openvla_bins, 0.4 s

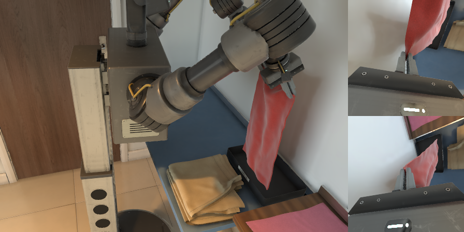R 370 -73 918, 52 65 56, -83 53 16, 4. L 330 -186 1083, 52 65 56, -83 53 16, 6. Base. Camera 924, 5 -83 -56

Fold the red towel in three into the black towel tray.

134 130 133 129 107 119 0 118 128 133 130 108 119 16 128 128 128
